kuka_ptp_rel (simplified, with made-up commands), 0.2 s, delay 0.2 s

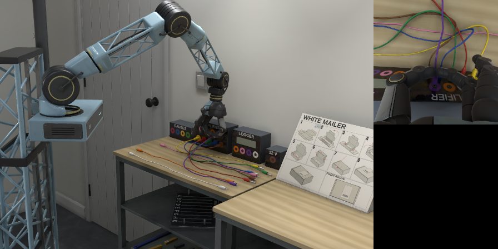R joints -18 57 30 85 -31 50 -80, 653 451 89, -7 -2 -100, -74 67 4, 0, tips 0 -12 159, 30 94 176, 0 9 161, -30 94 176. Torso joints 656. Base. Camera 548 -1797 757, -1 97 -26, 100 1 1

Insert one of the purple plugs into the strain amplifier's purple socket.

PTP_REL {A1 0.39, A2 -0.74, A3 0.09, A4 1.42, A5 -0.70, A6 -2.51, A7 -0.16}
